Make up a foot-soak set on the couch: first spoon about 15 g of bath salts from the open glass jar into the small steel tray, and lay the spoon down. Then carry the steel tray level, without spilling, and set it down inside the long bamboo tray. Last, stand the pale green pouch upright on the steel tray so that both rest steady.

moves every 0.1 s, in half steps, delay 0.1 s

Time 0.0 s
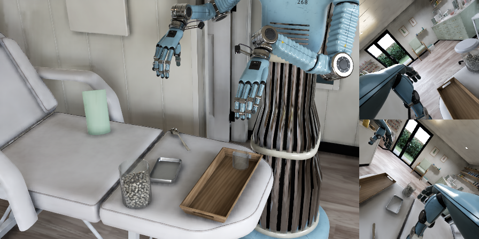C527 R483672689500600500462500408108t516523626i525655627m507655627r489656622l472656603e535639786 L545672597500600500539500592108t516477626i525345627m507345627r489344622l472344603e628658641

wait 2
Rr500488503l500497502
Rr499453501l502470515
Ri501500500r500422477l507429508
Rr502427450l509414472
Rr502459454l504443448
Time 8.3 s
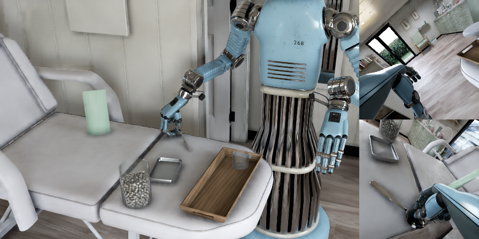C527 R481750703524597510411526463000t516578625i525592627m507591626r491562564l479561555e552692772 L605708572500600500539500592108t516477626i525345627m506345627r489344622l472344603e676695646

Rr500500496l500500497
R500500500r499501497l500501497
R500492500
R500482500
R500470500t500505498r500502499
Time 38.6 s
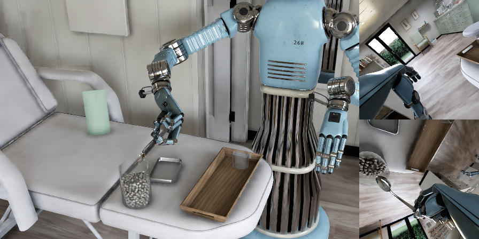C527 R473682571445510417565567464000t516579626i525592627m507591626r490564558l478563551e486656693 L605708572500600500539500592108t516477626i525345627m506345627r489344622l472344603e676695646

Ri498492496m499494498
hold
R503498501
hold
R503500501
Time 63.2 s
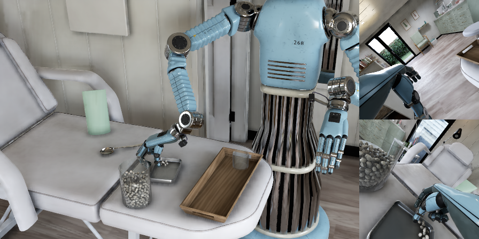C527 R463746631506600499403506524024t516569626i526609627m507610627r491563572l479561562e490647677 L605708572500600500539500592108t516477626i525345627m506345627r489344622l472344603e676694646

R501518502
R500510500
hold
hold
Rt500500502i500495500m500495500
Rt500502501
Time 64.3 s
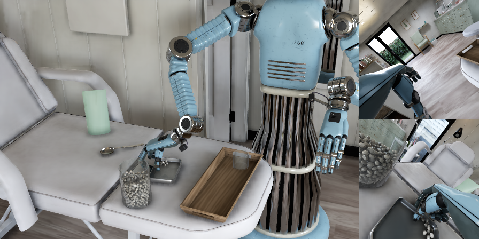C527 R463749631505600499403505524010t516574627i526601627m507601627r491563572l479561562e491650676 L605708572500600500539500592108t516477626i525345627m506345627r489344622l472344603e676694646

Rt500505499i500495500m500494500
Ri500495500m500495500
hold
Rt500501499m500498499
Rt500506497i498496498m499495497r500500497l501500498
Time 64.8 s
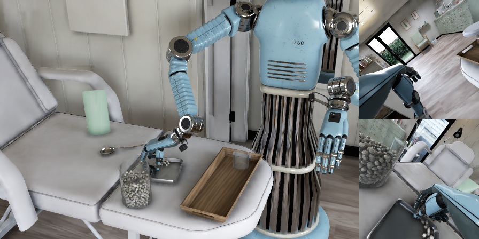C527 R463749631505600499403505524000t516578626i526595628m507595628r491563572l479561562e491650676 L605708572500600500539500592108t516477626i525345627m507345627r489344622l472344603e676694646

Rt501512495i498493497m499491496r500499496l501500497
Rt501514494i498492497m499491496l501500496
Rm499491497r500500496l501500497
Rr500500496l501500497
Rt502512495r500500496l500500497
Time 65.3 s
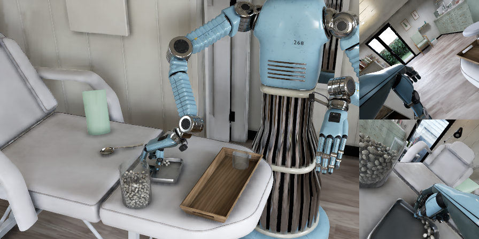C527 R463750631505600499403505524000t516579625i525593627m507594627r491562568l480561558e492650676 L605708572500600500539500592108t516477626i525345627m506345627r489344622l472344603e676694646

Rr499500496l500500497
hold
R501498502499500498500r499500496l500500497
hold
Rr500501497l500501497
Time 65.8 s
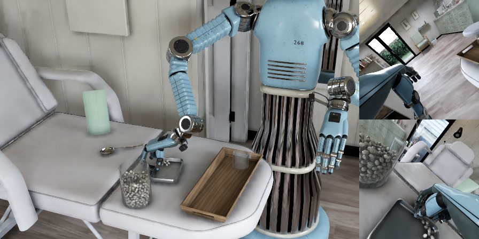C527 R463750631506600499403506524000t516579626i525593627m507594627r490562562l479562554e491650676 L605708572500600500539500592108t516477626i525345627m507345627r489344622l472344603e676694646

hold
R500500500
Rr499502498
R502498499
R502490499
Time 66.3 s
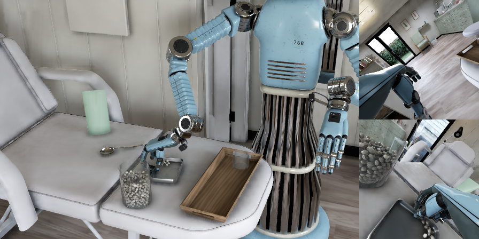C527 R463750631506600499403506524000t516579626i525593627m507594627r490563559l478563551e491650676 L605708572500600500539500592108t516477626i525345627m506345627r489344622l472344603e676694646

R502482499
R500474500
R500468500
R500460500
R500456500
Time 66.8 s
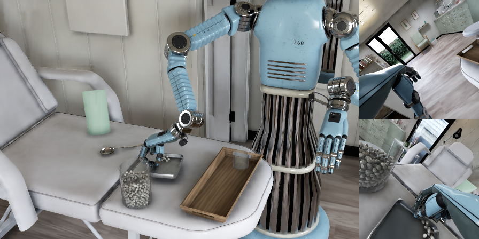C527 R463743631506600499403506524000t516579626i525593627m507594627r490564558l478563551e490646677 L605708572500600500539500592108t516477626i525345627m506345627r489344622l472344603e676694646

R500456500501498502500
R501460502
R500474500500500500500
hold
hold
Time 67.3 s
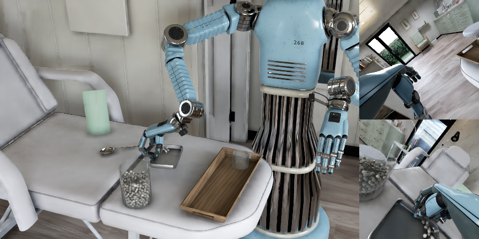C527 R463734631505600499403505523000t516579626i525593627m507594627r490564558l478563551e487639679 L605708572500600500539500592108t516477626i525345627m506345627r489344622l472344603e676694646

R526486485500504500500
R553474471500506500500
R564472463502508499500
R564480463502508499500
R563484461501508497500
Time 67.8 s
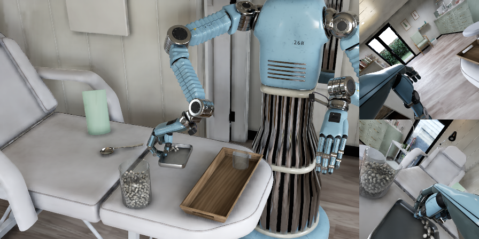C527 R474730624505600499404505528000t516579626i525593627m507594627r490564558l478563551e490639674 L605708572500600500538500592108t516477626i525345627m507345627r489344622l472344603e676694646

R564486463502508499500
R566490462500508500500
R566496462500508500500
R564502463501508497500
R564506463501508497500
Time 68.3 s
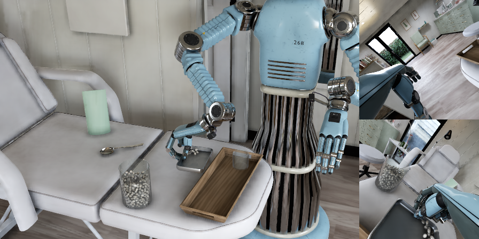C527 R491728614505600499407505535000t516579626i525593627m507594627r490564558l478563551e500642661 L605708572500600500539500592108t516477626i525345627m506345627r489344622l472344603e676694646

R564510463501508497500
R565514460499508498500
R564518463500508500500
R561522465500506500500
R555526470499506498500
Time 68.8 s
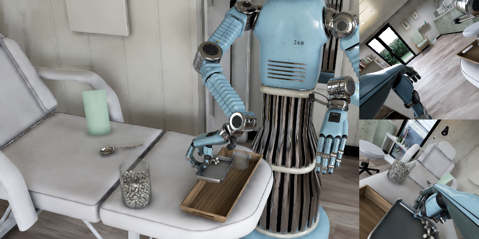C527 R509732603507600500410506543000t516579626i525593627m507594627r490564558l478563551e517648650 L605708572500600500539500592108t516477626i525345627m507345627r489344622l472344603e676694646

R545530474499504498500
R526536485500502500500
R508540494
R500536500
R500532500
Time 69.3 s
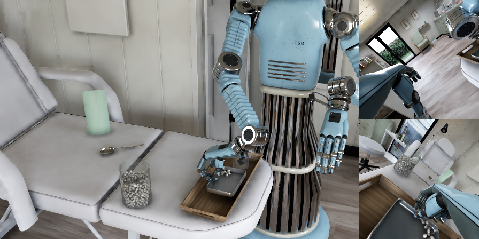C527 R517741599507600500411506546000t516579626i525593627m507594627r490564558l478563551e534657645 L605708572500600500539500592108t516477626i525345627m506345627r489344622l472344603e676694646

R500524500
R500518500
R500514500
R500512500
R500506500
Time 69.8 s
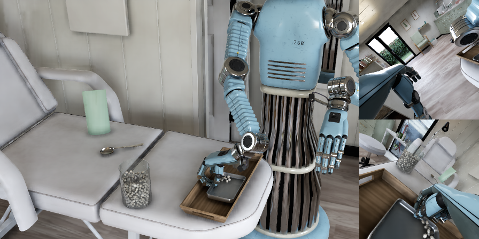C527 R517747599507600500411506545000t516579626i525593627m507594627r490564558l478563551e539662646 L605708572500600500539500592108t516477626i525345627m507345627r489344622l472344603e676694646

hold
hold
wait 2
Rt501508497i499496499m499494498
R500502500t500502500i500499500m500499500
Rt500499500i500501500m500502500l500500501
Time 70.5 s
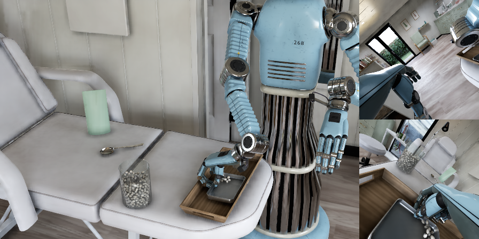C527 R517748599507600500411506545000t516579626i525593627m507594627r490564558l478563551e540662646 L605708572500600500539500592108t516477626i525345627m507345627r489344622l472344603e676694646

Rt500498500i500503500m500504500l500500501
Ri500503499l501500500
Rt500493501l501500499
Rt500495500m500502500
Rt500497498m500503500
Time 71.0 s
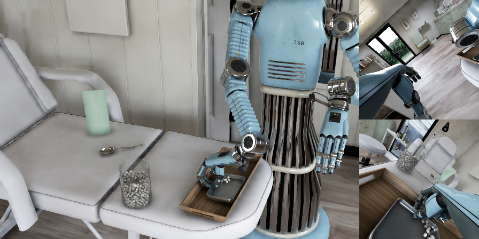C527 R517748599507600500411506545003t516577626i526597627m507596627r490564558l478563551e541663646 L605708572500600500538500592108t516477626i525345627m506345627r489344622l472344603e676694646

Rt501502496
R498500501t500501499r501500500l499500500
Rt500504502
Rt500506500i499500501m501502500
Rt500506499
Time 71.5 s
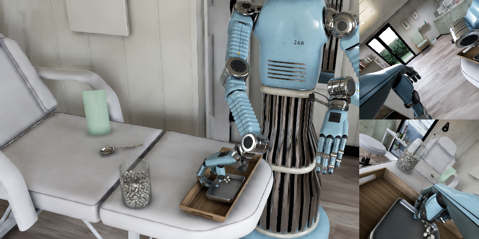C527 R517748599507600500411506545006t516575625i526597626m507598627r491564558l477563551e540663646 L605708572500600500539500592108t516477626i525345627m506345627r489344622l472344603e676694646

hold
Ri500499500
Rm500501500
hold
Ri500499499r499500500l501500500
Rt500500499i500498499
hold
Rt500499500m499500500
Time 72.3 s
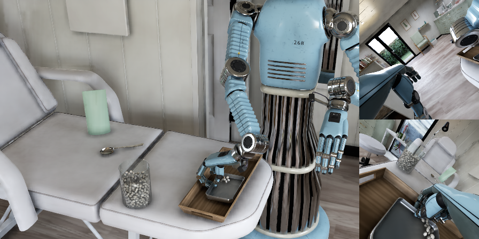C527 R517748599507600500411506545001t516581624i526598627m507599627r490564558l477563551e540663646 L605708572500600500539500592108t516477626i525345627m506345627r489344622l472344603e676694646

hold
hold
Rt500501500r501500500
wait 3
Rm501500500
Ri499498499
Rt500501500
hold
Rr499500500
Rm500500501
hold
Ri500499500
hold
Rt500500499
Rt500499500
Rm499500499
hold
Rt500501500
hold
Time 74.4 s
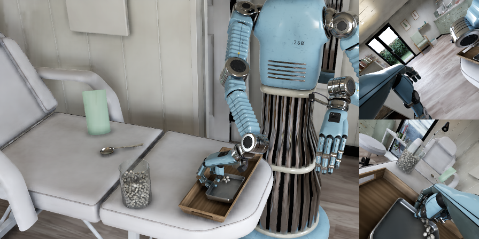C527 R517748599507600500411506545002t516580624i525597627m506598627r491564558l477563551e540662646 L605708572500600500539500592108t516477626i525345627m506345627r489344622l472344603e676694646

Rt500502499
Rt500501500r501500500
Rl499500500
Rm501500500
hold
Rt500501499l501500500
hold
Ri500498499r499500500l502500500
Rl501500500
hold
R502502499t501500500r499500500
R504502499t500499500m499500500
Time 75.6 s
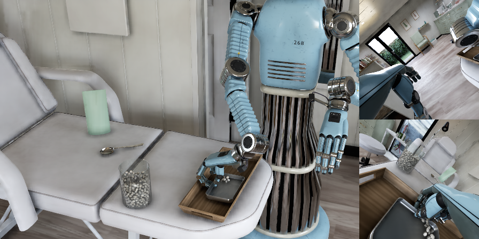C527 R517748599507600500411506546001t516581624i526597626m507598627r491564558l478563551e540663646 L605708572500600500539500592108t516477626i525345627m506345627r489344622l472344603e676694646

R504500499
R504496499i500498500
R504492499t500501500
R502484499r501500500
R500474500i499499500
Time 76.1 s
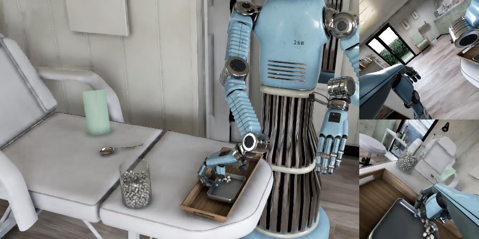C527 R518747599507600500411506545001t516580624i526597627m506598627r490564558l477563551e540662646 L605708572500600500539500592108t516477626i525345627m506345627r489344622l472344603e676695646

R498466501m501500500
R497460502
R496448501t500502499
R495446503t500503499m500499500
R497466502
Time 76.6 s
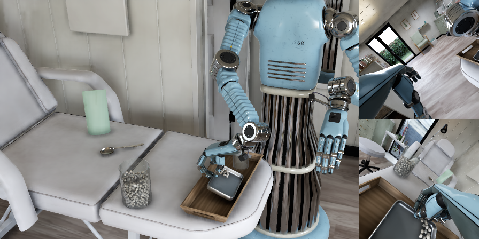C527 R517736598507600499411506545003t516579625i525597627m507599627r491564558l478563551e531655645 L605708572500600500539500592108t516477626i525345627m506345627r489344622l472344603e676695646

Rt501504499
hold
Rm499498500
Ri500499499m499497499r499500500
hold
